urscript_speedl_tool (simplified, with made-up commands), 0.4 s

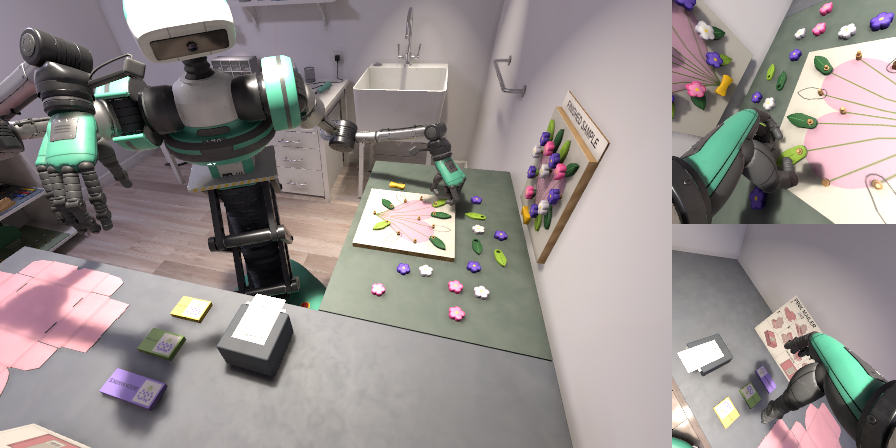R -380 276 409, 0 100 0, 19 0 -98, 96, tips 15 -12 123, 21 106 124, 4 106 125, -13 107 122, -28 104 102. L 307 626 824, -6 100 7, -52 -9 85, 18, tips 17 -23 107, 17 -70 108, 6 -43 74, -10 -40 66, -21 -39 60. Base. Camera 667, -4 65 76, 100 7 0

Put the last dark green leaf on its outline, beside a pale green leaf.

right: speedl(in_tool([0.000, 0.000, 0.000, 0.00, 0.00, 0.00]), a=5)
right: rq_move(0)
right: set_thumb([0.000, 0.000, 0.000])
right: set_index([0.000, 0.000, 0.000])
right: set_middle([0.000, 0.000, 0.000])
right: set_ring([0.000, 0.000, 0.000])
right: set_little([0.000, 0.000, 0.000])
left: speedl(in_tool([0.036, -0.142, -0.055, 0.00, 0.06, -0.68]), a=5)
left: rq_move(206)
left: set_thumb([0.000, 0.000, 0.000])
left: set_index([0.000, 0.000, 0.000])
left: set_middle([0.000, 0.000, 0.000])
left: set_ring([0.000, 0.000, 0.000])
left: set_little([0.000, 0.000, 0.000])
set_base([0.000, 0.000, 0.000])
